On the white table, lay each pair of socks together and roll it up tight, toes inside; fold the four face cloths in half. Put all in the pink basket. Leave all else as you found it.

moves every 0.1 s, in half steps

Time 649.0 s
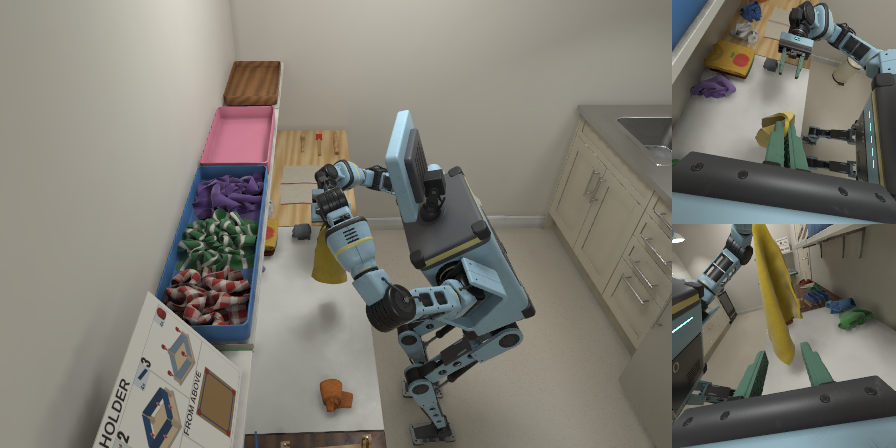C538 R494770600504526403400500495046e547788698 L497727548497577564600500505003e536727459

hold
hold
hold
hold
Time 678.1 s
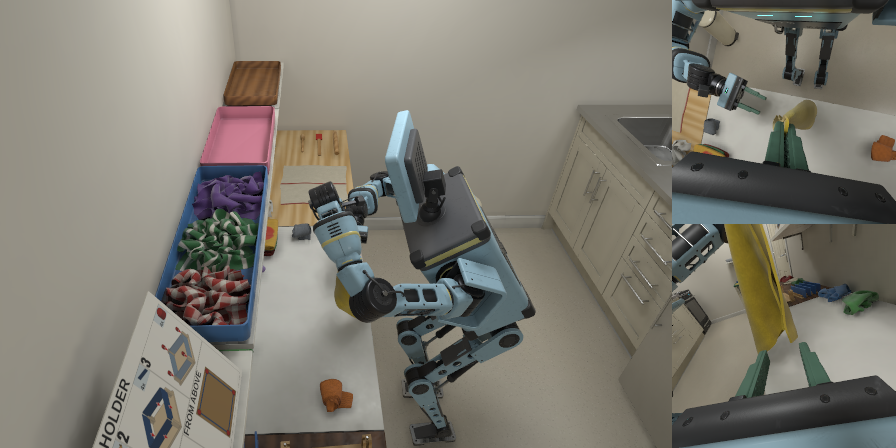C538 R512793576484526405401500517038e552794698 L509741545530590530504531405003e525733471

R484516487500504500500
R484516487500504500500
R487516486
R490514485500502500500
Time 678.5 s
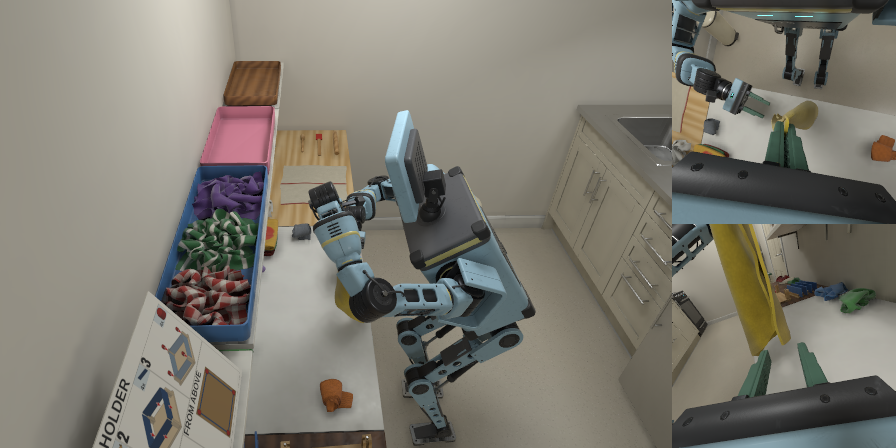C538 R510796573482526405402500519038e550798695 L509741545530590530504531405003e525733471

R491510484500502500500
R493508480500502500497
R493508478500500500497
R494506477
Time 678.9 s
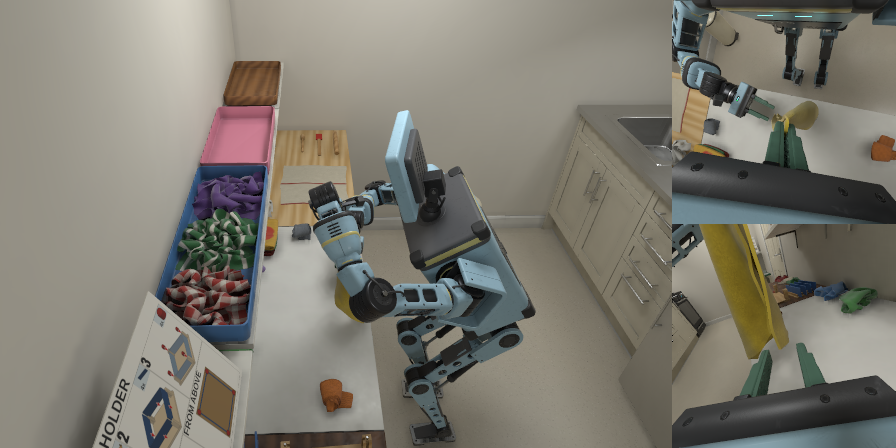C538 R508798568481526405402500520035e547802691 L509741544530590530504531405003e525733471

R494506477
R496506478
R496504482
R497504489
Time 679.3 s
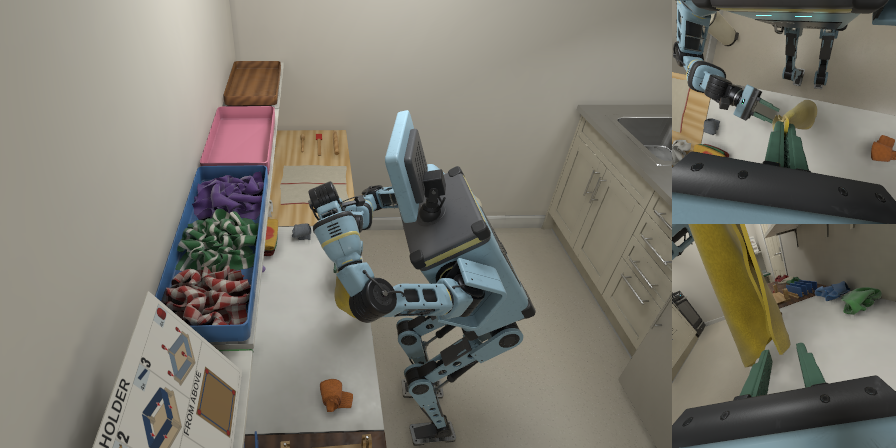C538 R507799564481526405402500520035e544805687 L509741544530590530504531405003e525733471

R498502495
hold
hold
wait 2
R500500500500500500496
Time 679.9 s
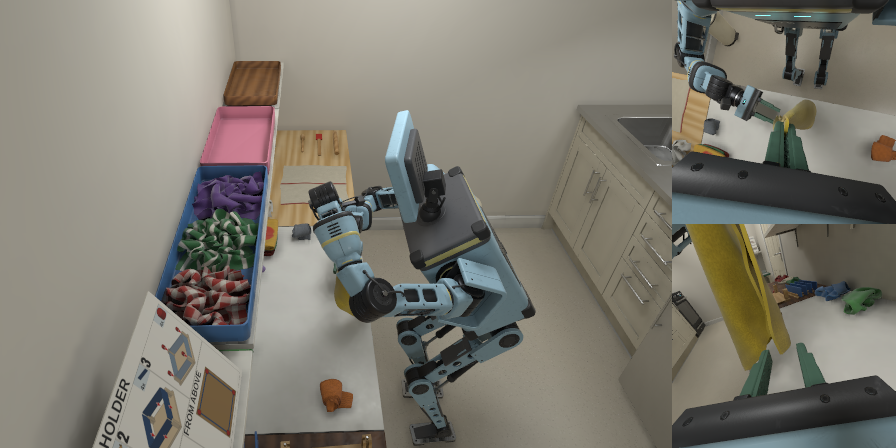C538 R507799563481526405402500520035e544805686 L509741545530590530504531405003e525733471

hold
R500500500500500500496
hold
R500500500500500500496
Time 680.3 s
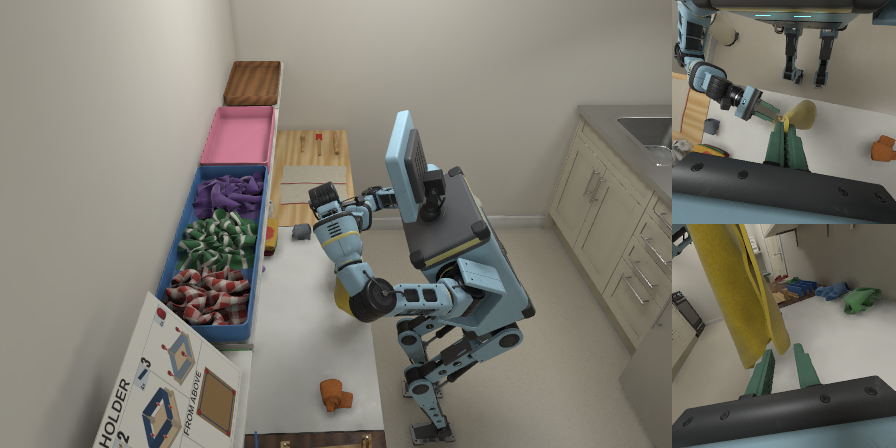C538 R507799563481526405402500520028e544805686 L509741545530590530504531405003e525733471

hold
R500500500500500500496
hold
R500500500500500500496
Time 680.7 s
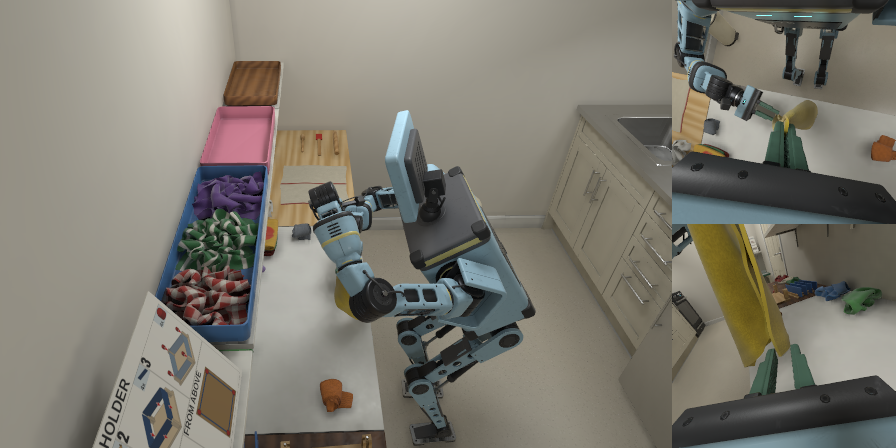C538 R507799563481526405402500520020e544805686 L509741544530590530504531405003e525733471

hold
R500500500500500500496
hold
R500500500500500500497
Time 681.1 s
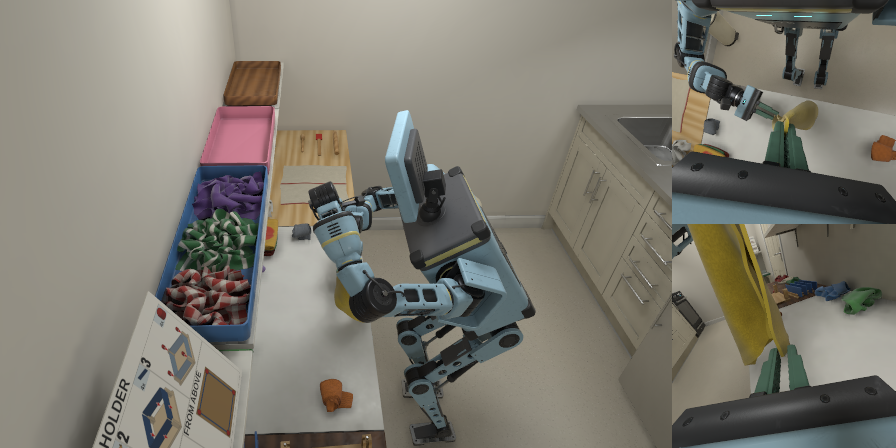C538 R507799563481526405402500520012e544805686 L509741545530590530504531405003e525733471

hold
R500500500500500500497
hold
hold
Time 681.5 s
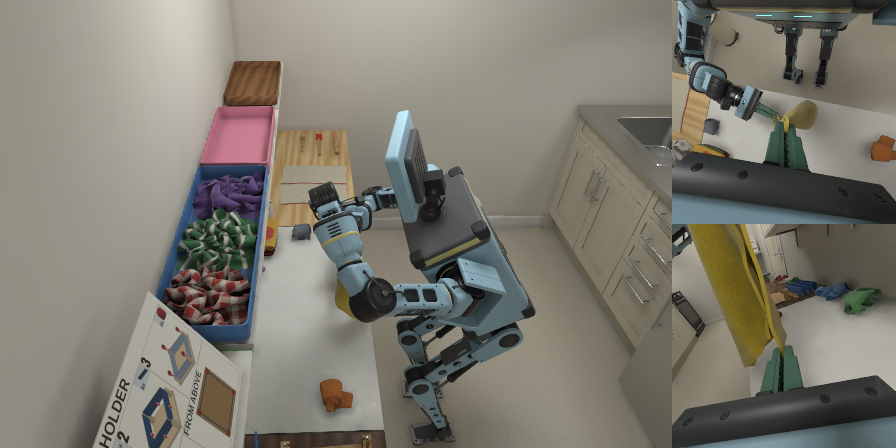C538 R507799563481526405402500520003e544805686 L509741545530590530504531405003e525733471

hold
hold
hold
hold
hold
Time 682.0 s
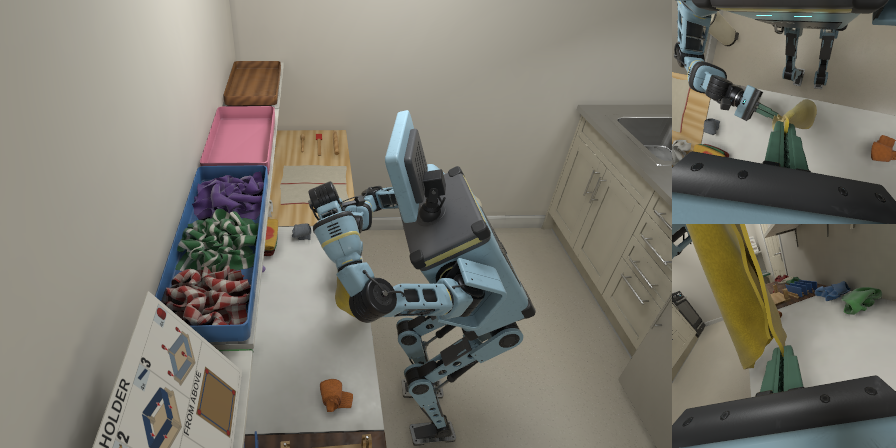C538 R507799563481526405402500520003e544805686 L509741545530590530504531405003e525733471

R500494504505498498500 L501502498503502504500
R499486511512498499500 L500504496503506506500
R498478517517496498500 L498506492504508509500
R498474521522494498500 L498508490506510510500
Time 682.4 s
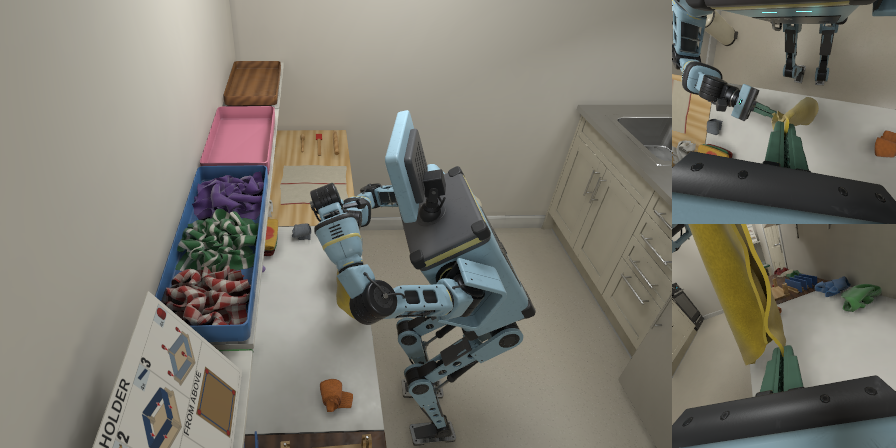C538 R507797566483534407402500518003e541801687 L509742544527591531500533405003e526734469

R498472524522492496500 L498508490508512511500
R498472524522492496500 L498508490507512513500
R498472524524492497500 L498508490505512512500
R498470524524492497500 L498506490505512512500
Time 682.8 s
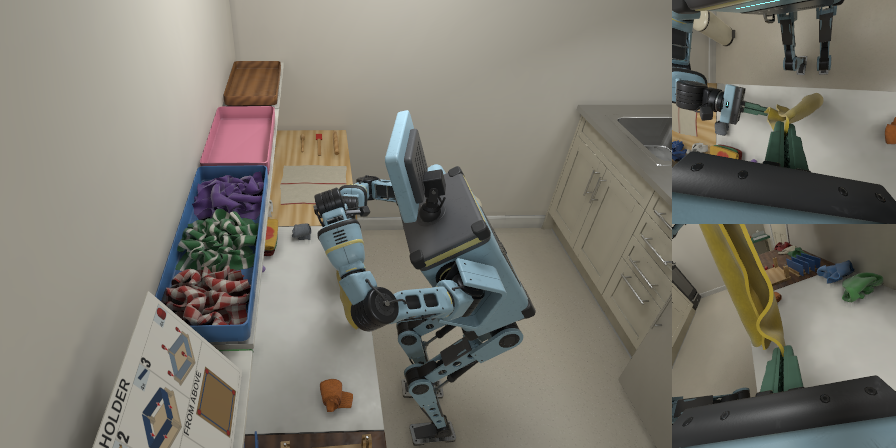C538 R506791571489550414401499513003e535791687 L509744541522592533488536408003e526736466

R498470524522492496500 L498506490508512511500
R497470526522492496500 L498508490508512511500e508508481
R497470523522492496500 L498508490505512512500
R498470521522494498500 L498508490505512512500
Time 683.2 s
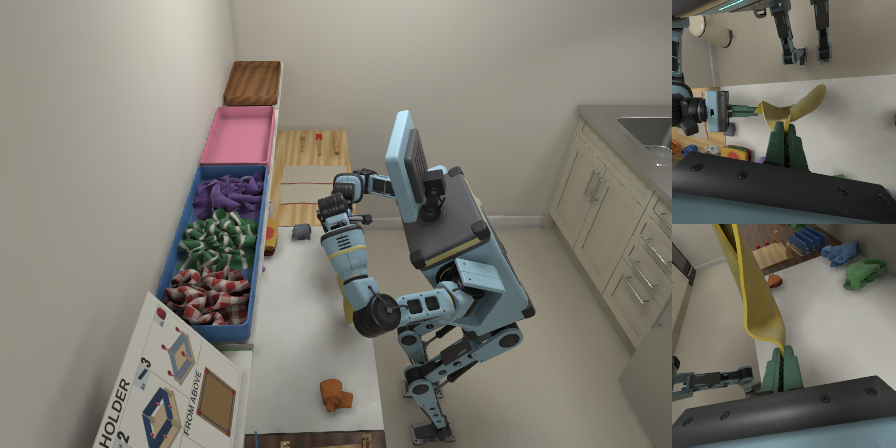C538 R506784576494564423400500507003e530782686 L509745539517592536477539411003e528738462

R499470520523494499500 L498508492507512513500
R499470518523494499500 L498508492505512512500
R499468515525496500500 L498510490503512511500
R498468512525496500500e472446476 L498512490503512511500
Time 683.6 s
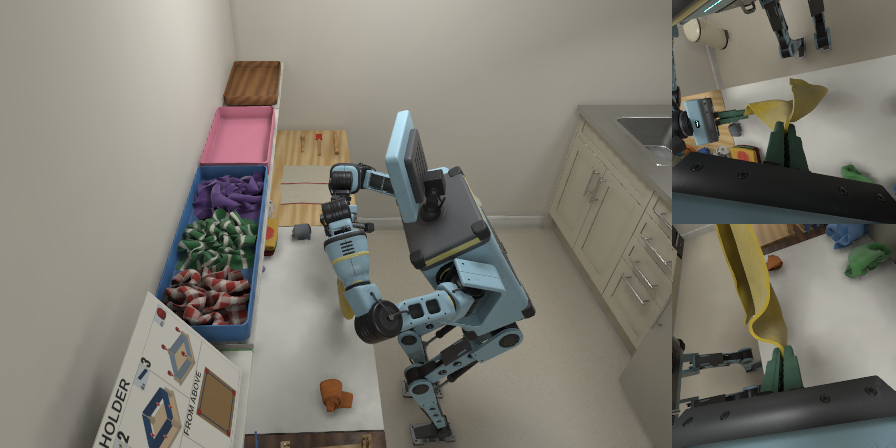C538 R505778581497577436400499503003e524773682 L508747537512592538465540415003e529741459

R497468510523496499500 L497512489502514513500
R497466510523496499500 L497512489502514513500
R498466508525496500500 L498510490502512513500
R499466511525496500500 L498510490503512511500
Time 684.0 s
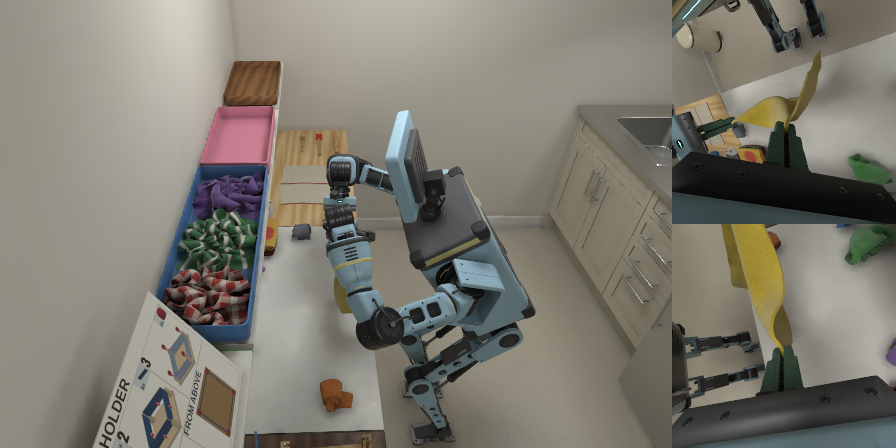C538 R505770583499587451400499500003e519762676 L508750535507592539454537420003e530744456

R499466511525498500500 L497512489503512511500
R497468510523498499500 L496512491502514513500
R497466510523496499500 L498510490502514513500e511506483
R499466511524496502500e495442472 L498510490503512511500
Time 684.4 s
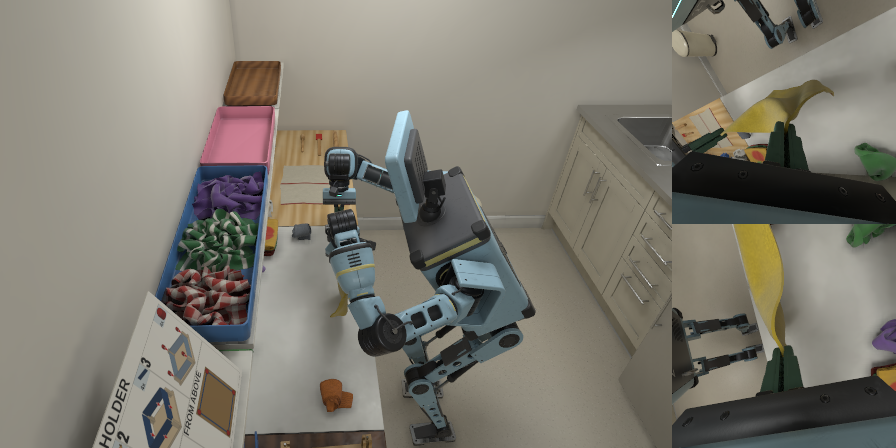C538 R504763585500594467400500498003e515752668 L507752533503592540443534426003e532747453

R499464511524496502500e504428480 L497510489505512512500
R499466511523496499500e507430479 L498512492503512511500
R498472508519498499500e507448483 L497508494502510510500
R497482505513498500500e505466487 L498506495501508507500
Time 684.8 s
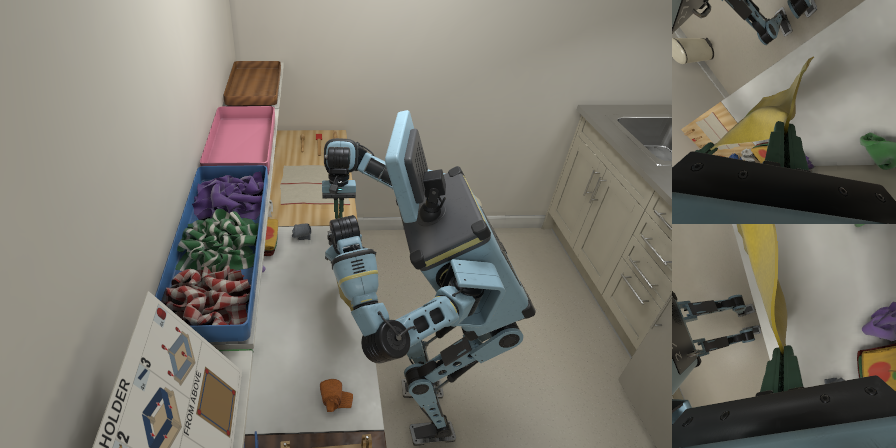C538 R504756587500599484400500496003e516739664 L506754531499591542434531431003e533749451

R499492502e503484495
R500496500
hold
hold
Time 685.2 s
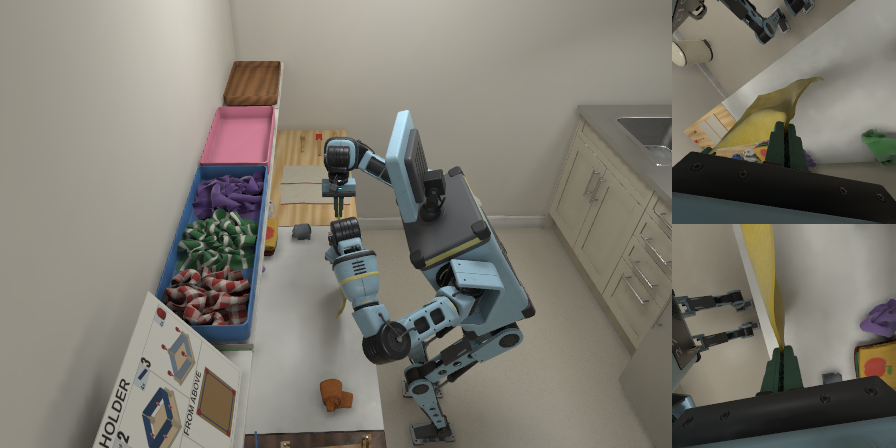C538 R504755588500599486400500495003e517736663 L506755531498591542432530433003e534750450

hold
hold
hold
hold
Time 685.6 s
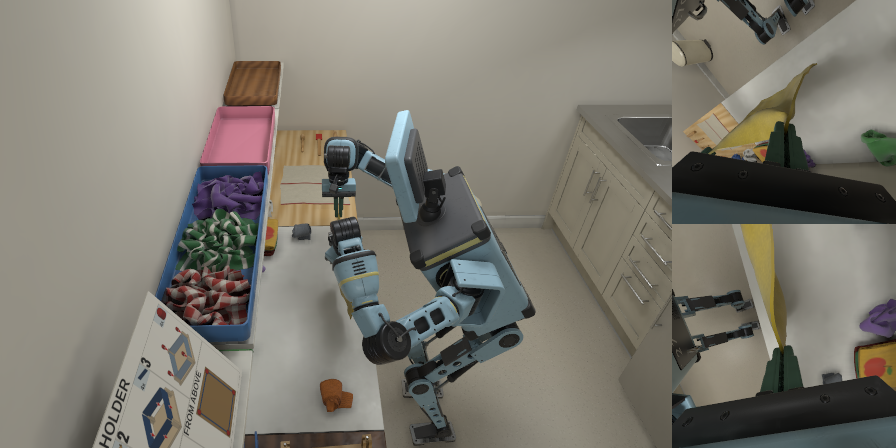C538 R504755588500599486400500495003e517736663 L506755531498591542433530433003e534750450

hold
hold
hold
hold
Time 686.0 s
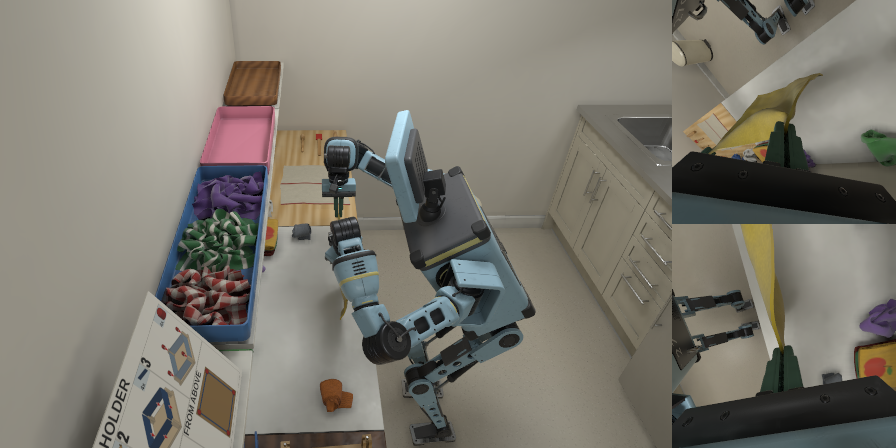C538 R504755588500599486400500495003e517736663 L506755531498591542433530433003e534750450

hold
hold
hold
hold
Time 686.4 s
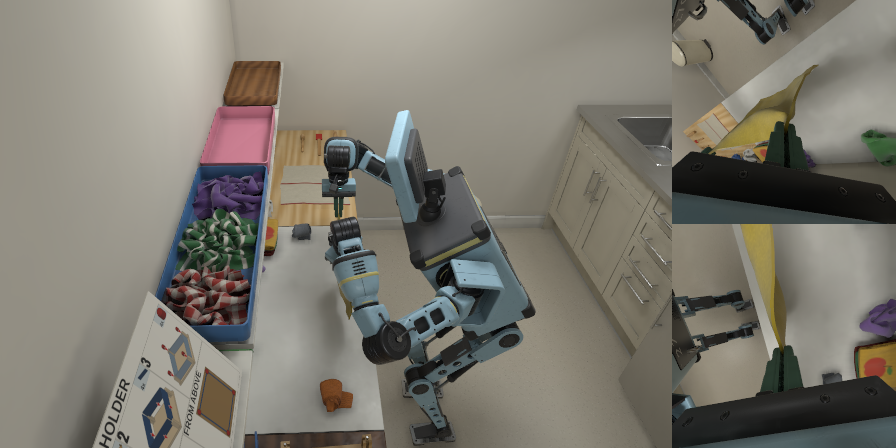C538 R504755588500599486400500495003e517736663 L506755531498591542433530433003e534750450

hold
hold
hold
hold
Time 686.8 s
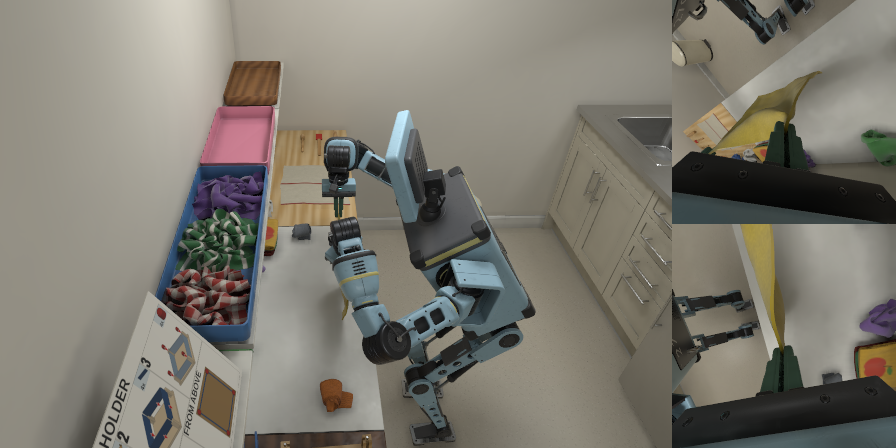C538 R504755588500599486400500495003e517736663 L506755531498591542432530433003e534750450

hold
hold
hold
hold
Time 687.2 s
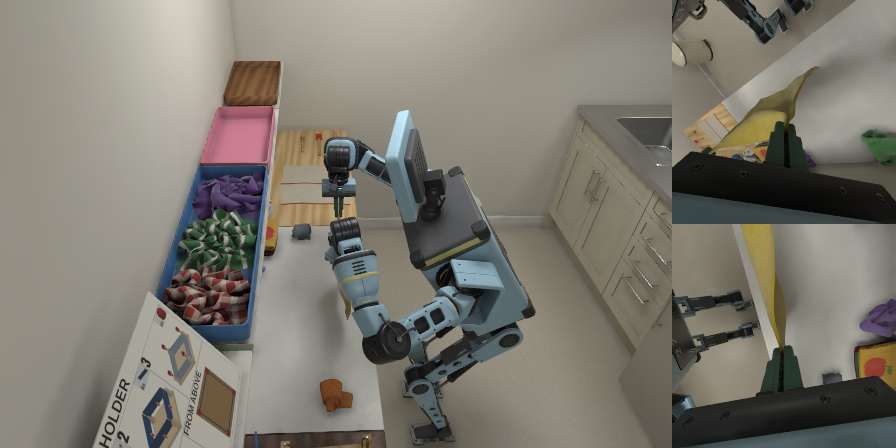C538 R504755588500599486400500495003e517736663 L506755531498591542433530433003e534750450

R504508502 L503508499500498500500
R505516503e507498513 L505516498501496498500
R507524504e514490521 L506524497501496498500
R508528506 L508530498499494497500
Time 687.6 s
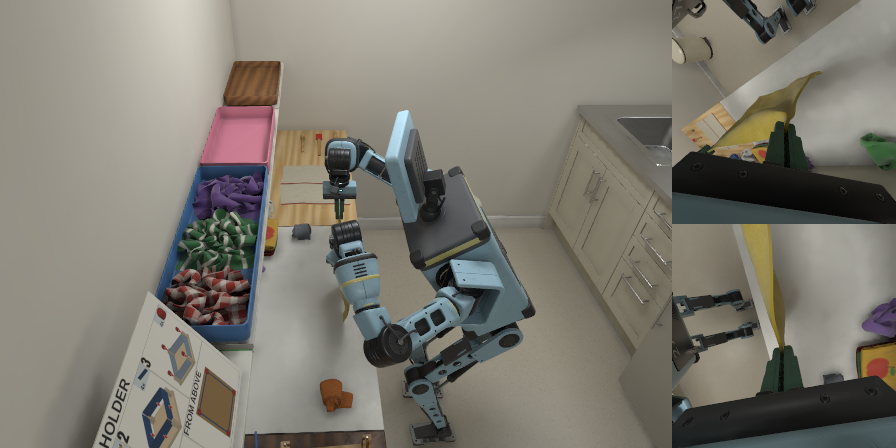C538 R504758588500599486400499495003e518736665 L507758530498591542434531431003e535751448

R508530506 L508532498500492496500
R504532505 L504532497500494496500
R498530504498500499500 L499530497501496498500
R495530502 L495528497500496500500
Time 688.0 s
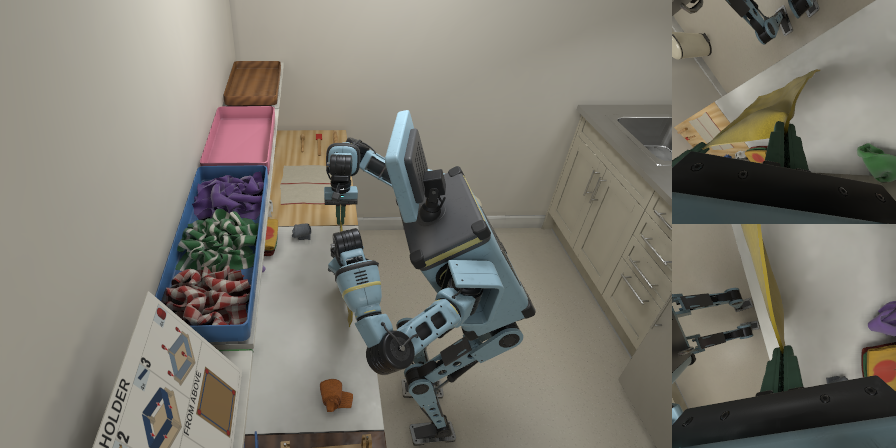C538 R505765589500599486400500495003e518739668 L508765530498590543438532428003e537755446

R490528502 L490528497
R486528501 L485528499
R482528499 L482528499
R480526499 L479526500
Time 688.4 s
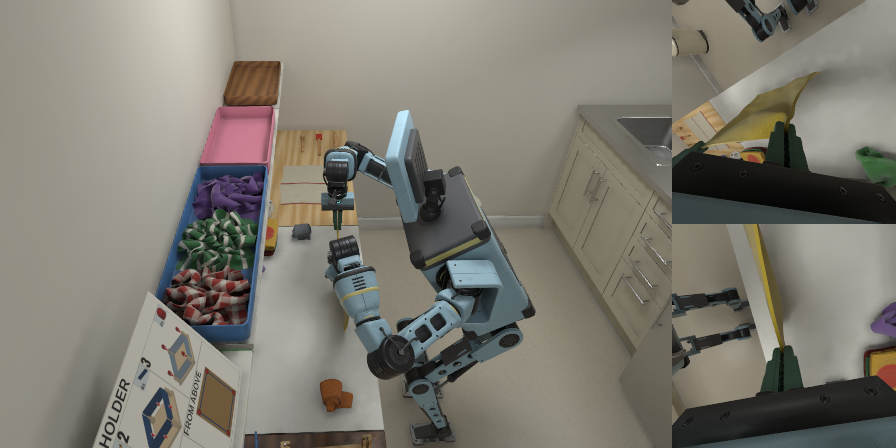C538 R502771589501599486400500495003e518743669 L505771529498591542439532427003e537759446

R479524500 L479524500
R478524499500502500500 L478524499
R475524500 L476522498
R476522498e496508500 L476522498e496506503
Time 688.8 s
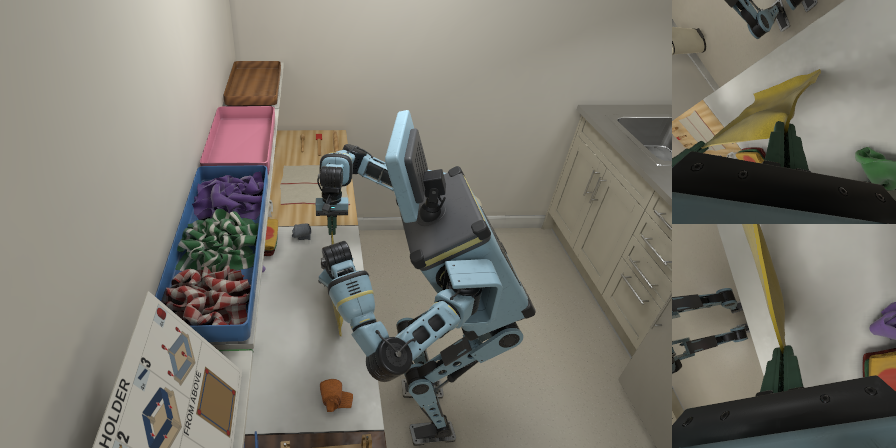C538 R497776589501599486400500496003e516746669 L500776529498591542439532427003e536762446

R476520498e497504496 L476520498e500502500
R475520500 L476520498e495508504
R473522499 L473520499e495510504
R473522499 L473522499
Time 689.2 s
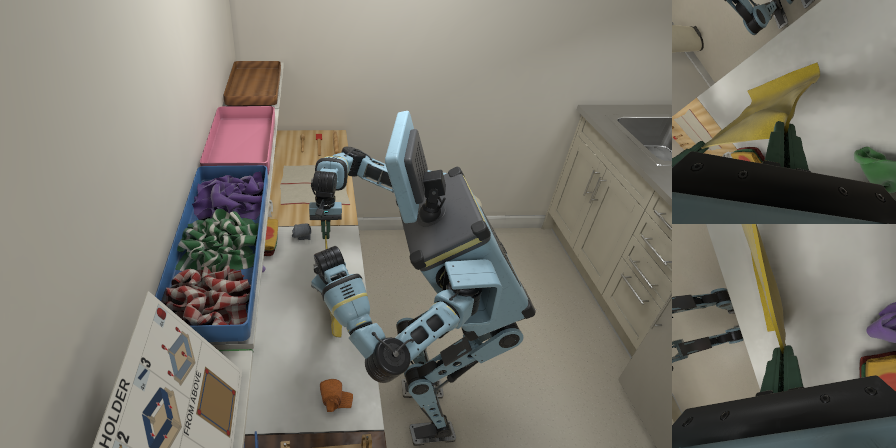C538 R492781589501599486400500496003e516748668 L495781529498591542439532427003e535763447

R474520497 L475520500
R476522498 L475522500
R475522500 L473520499
R475522500 L474522497
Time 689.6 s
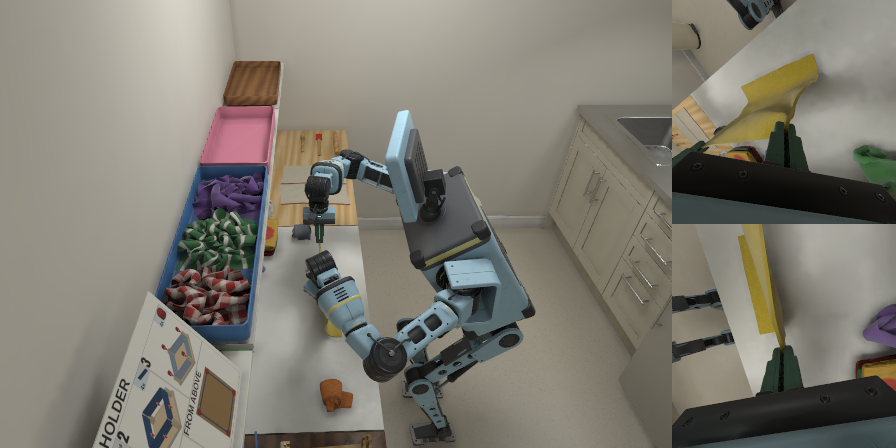C538 R486785589501599486400500496003e515751666 L489785529498591542439532427003e534765449

R473520499 L476522498
R474520497 L476522498
R476522498 L475522500
R475522500 L475522500
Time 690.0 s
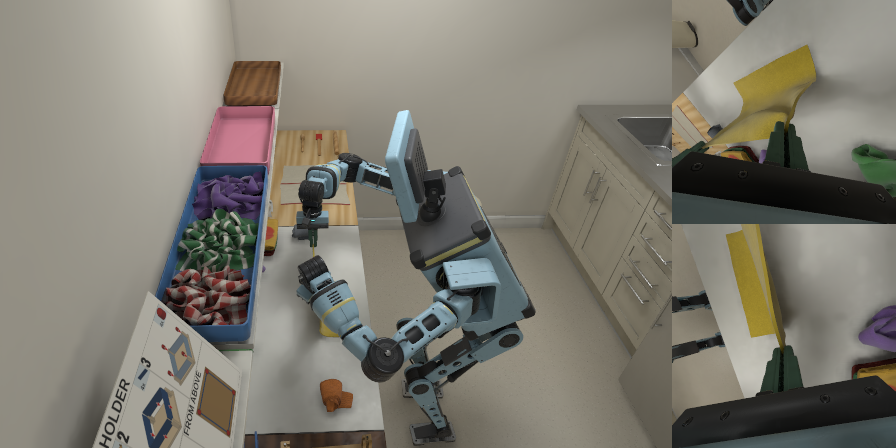C538 R481790588501599486400500496003e513754665 L484790529498591542439532428003e532768451

R475522500 L474522497
R475522500 L476522498
R476522498 L475520500
R476520498 L475520500
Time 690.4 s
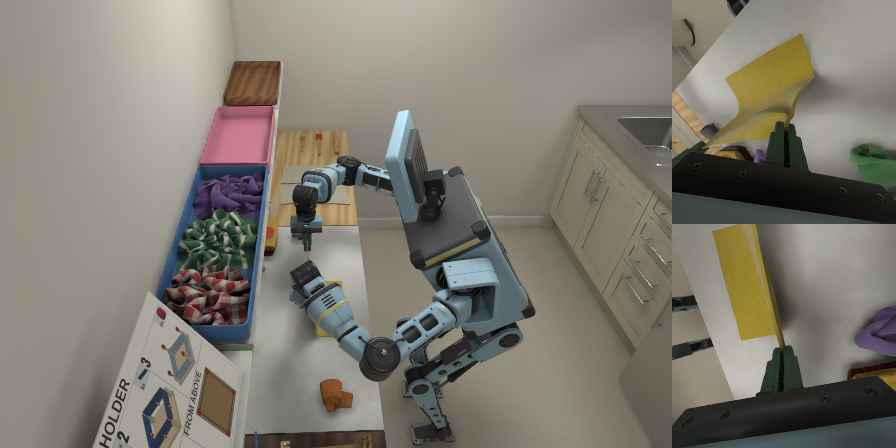C538 R475795588501599486400500496003e512756663 L478795528498591542439533428003e531770453

R480516499e496500491 L480516499
R487512500 L487512500
hold
hold
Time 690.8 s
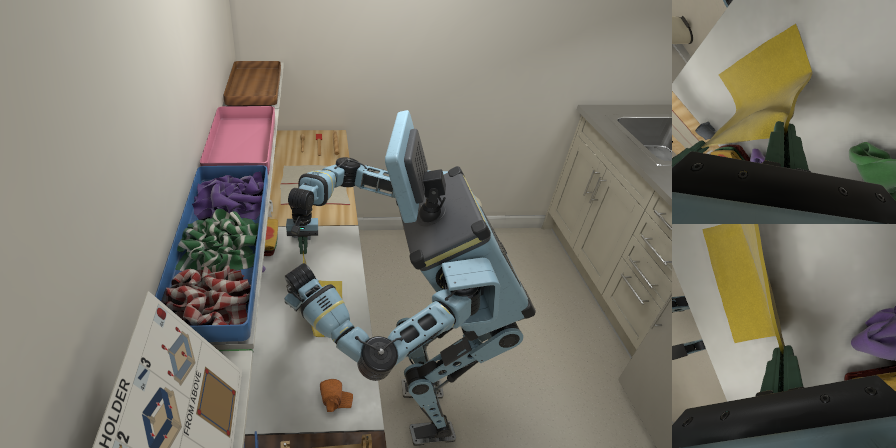C538 R472797588501599486400500496003e512756661 L475797528498591542439533427003e530771454

R500500500
hold
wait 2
R507502499 L505504498
R514506499501500503500 L513508498499500502500
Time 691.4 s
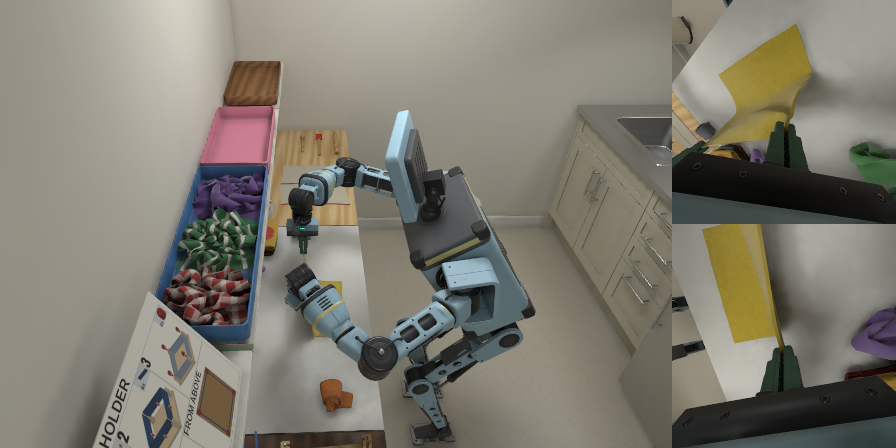C538 R473798588501599486400500496003e512757662 L475798528498591542439532427003e530771454

R520510497500500504500 L520512497498500504500
R524514497500502504500 L523514499498500504500e514498483
R529514497501502503500 L524516497500498504500e518502480
R528516499503500504500 L526516498e517506482
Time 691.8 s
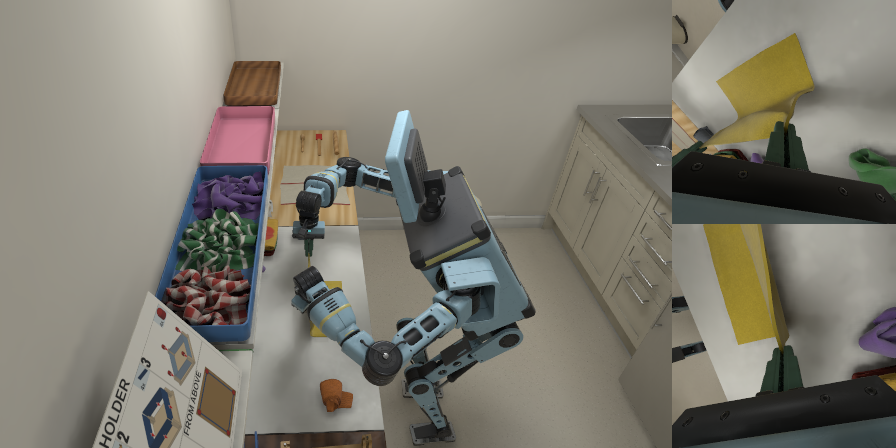C538 R478800587497599486400497497003e513758664 L480801528495591541439530427003e533772450

R526516498502500505500 L523518499499500502500
R526518498 L522520501498500504500
R522520501501502503500 L521520500
R522522501 L521520500499500502500
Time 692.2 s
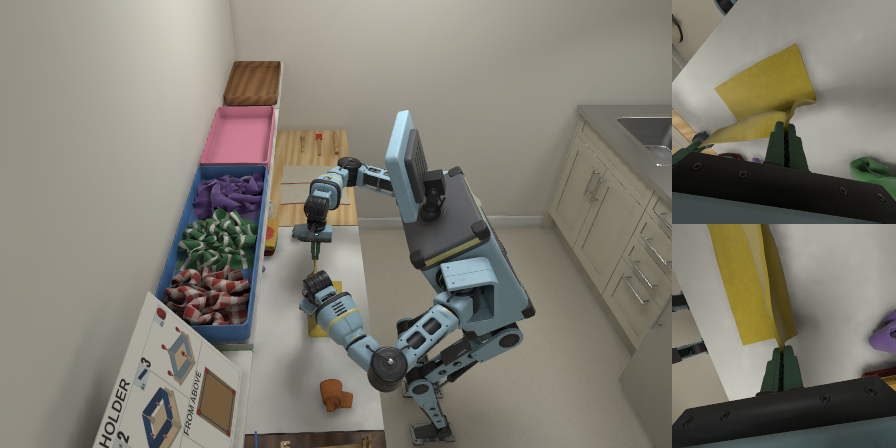C538 R483804587494599487400494497003e514759667 L485805528492591541438528426003e536774447

R522522501501500503500 L521522500499500502500
R524522502501500503500 L522522501499500502500
R524522502501502503500 L522522501499500502500
R522522501 L520522501498500504500
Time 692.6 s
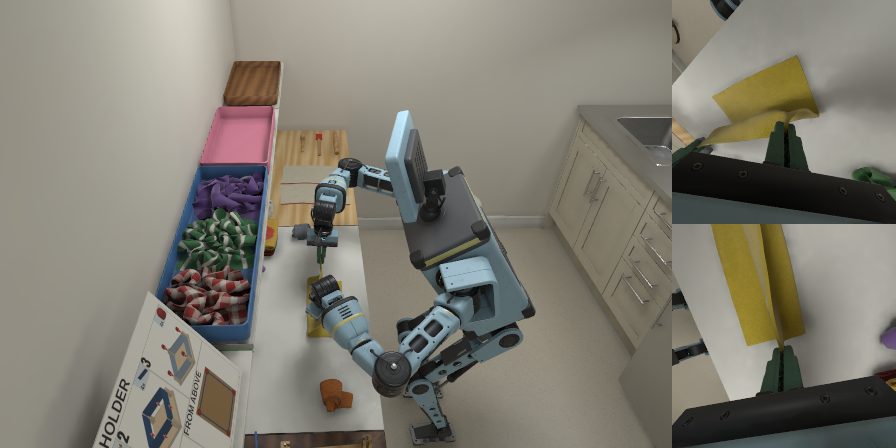C538 R488809588492599487400492498003e515762669 L489809528491591540438526426003e539776445

R522522501499500502500 L520522501
R521522500500500504500 L518522501499498502500
R520524501 L518524501499498502500
R520524501501502503500e503504506 L518526501500500504500
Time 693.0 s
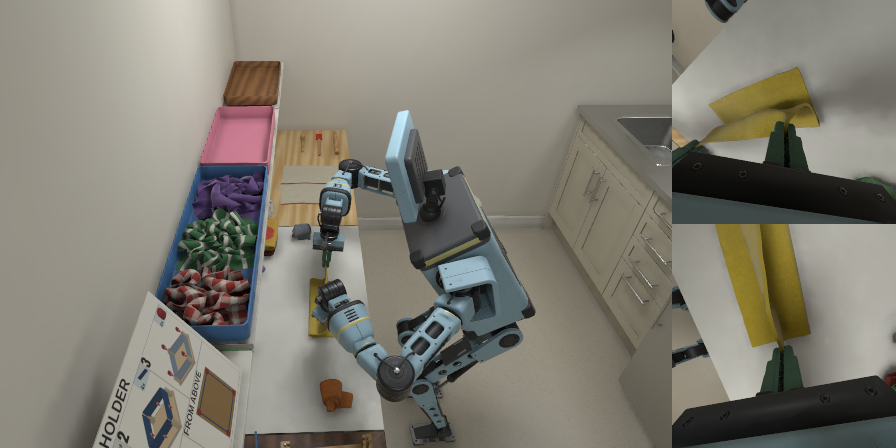C538 R493814588490599487401489498003e516764671 L493815528489591539438524425003e542778443

R518526501501502503500 L518526501
R518526501500502504500 L516524500499500502500
R518526501500502504500 L515524501498498504500
R518526501501500503500 L515526501
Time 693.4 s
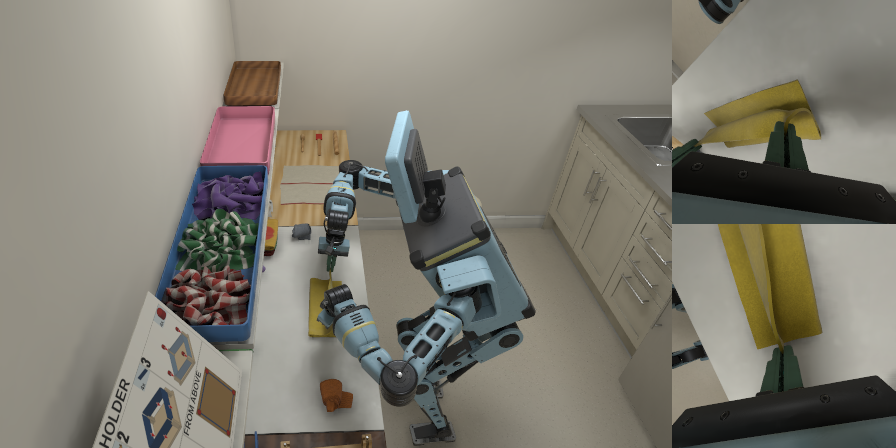C538 R497820588487598487401486500003e517766672 L497820528487591538438522425003e544780442

R518526501501500503500 L516526500498500504500
R515526501502502505500 L513524500498500504500
R515528501501502507500 L513526500497500505500
R513526500501502507500 L512526499499498506500
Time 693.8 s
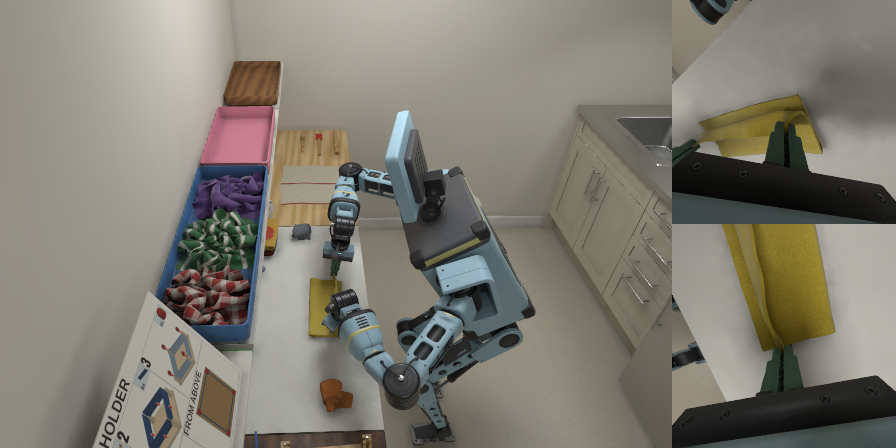C538 R500826588483598488401483500003e517770672 L500826528484592537438519424003e546783441

R511520501502502505500 L509520500500498504500
R507514499 L506514501498500504500
R504508500499500502500 L504508500
R500504500499500502500
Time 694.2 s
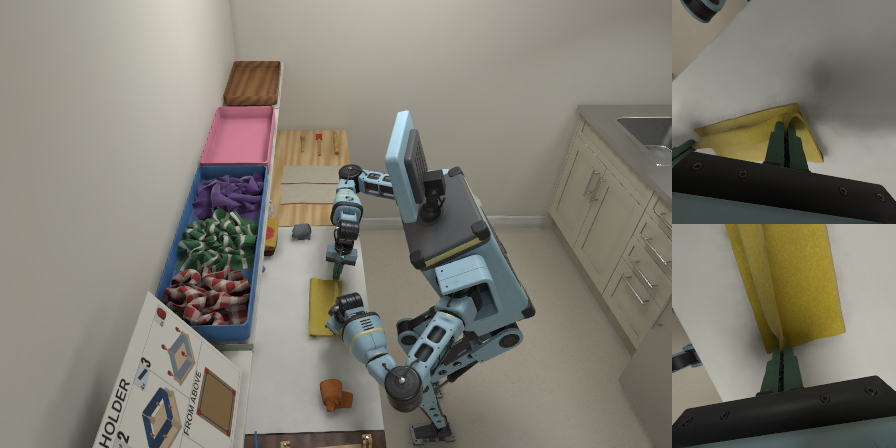C538 R502829588480597488402480501003e517772672 L501829528481591536437517424003e548784440

R500500500
hold
L498498499
R496492500 L494492499501498498500
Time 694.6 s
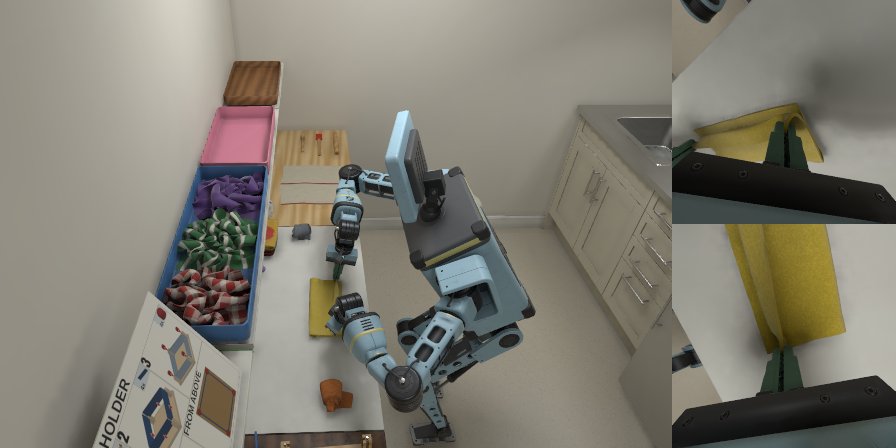C538 R502829588480597488402480501003e517772672 L501829528481591536438517424003e548784440

R488484501 L488484501503498499500
R484474500501500498500 L484474500503498499500
R479468500 L480468499503496499500
R478466499501500498500e496474498 L478466499503496499500e490480502
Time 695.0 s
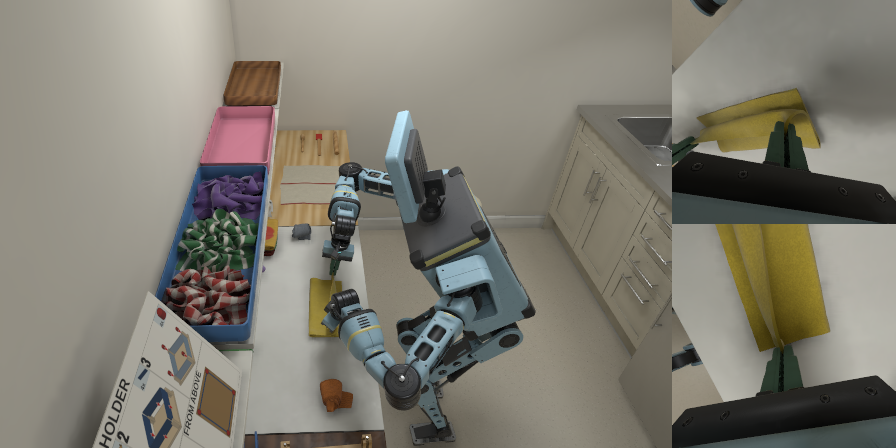C538 R498823588481597489402481501003e517769672 L498823528481591538440519423003e546782440

R478466499499500497500 L478466499504496497500
R479466500499500497500 L478464499505496498500
R479466500 L478464499504496500500
R476466498501498498500 L477466501503496499500
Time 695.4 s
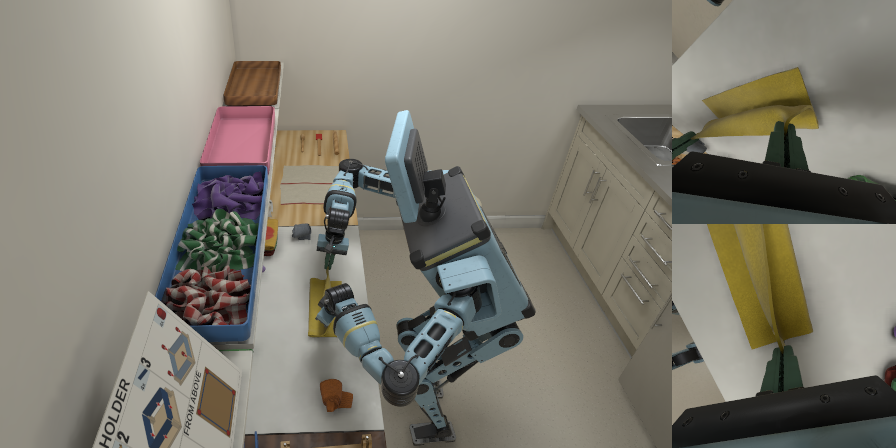C538 R494815588482598489402482501003e516764671 L493815528481590540442522422003e544779441

R475468500 L473468499503496499500
R472470501 L471472498
R470474500 L470474497
R469476499 L469474499
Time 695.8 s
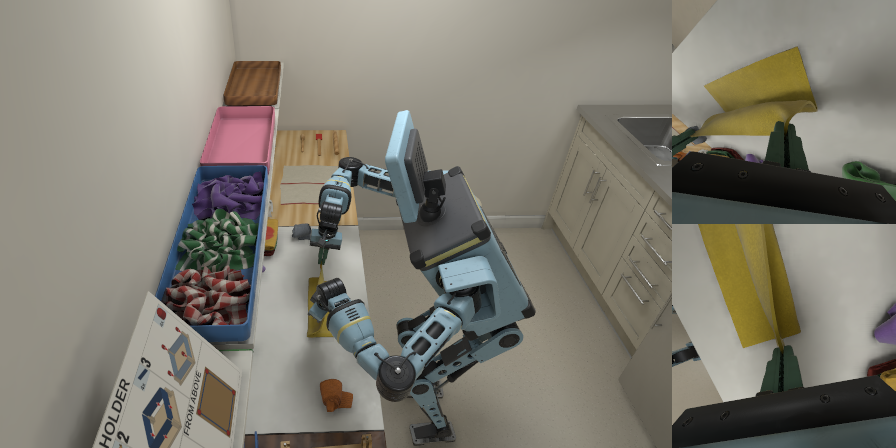C538 R488809588483598489401483500003e515761670 L487809528481589541443524421003e541777443

R469474499 L466474500
R469474499 L468476501
R466478500 L469478499
R466480500 L467480498
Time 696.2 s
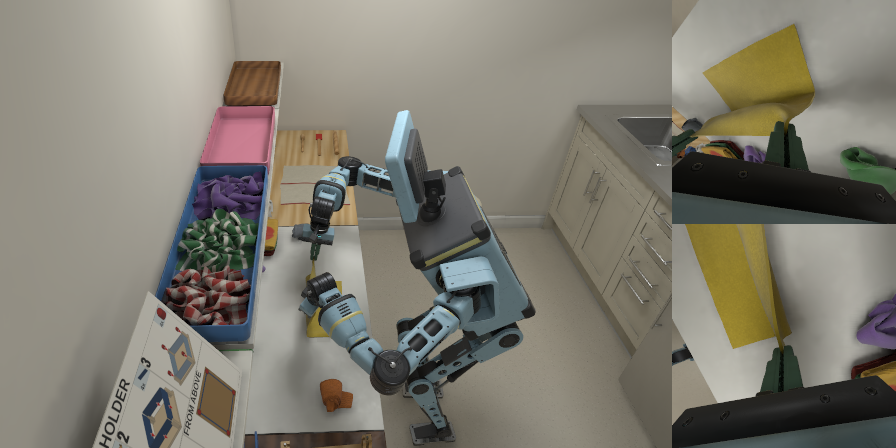C538 R480804588483598489401483500003e514759667 L480804527481589541443524421003e538775446

R466482500e495486488 L464482499500498500500
R464490499e495488488 L462490498
R462498500 L462498498
R462504500 L461506497
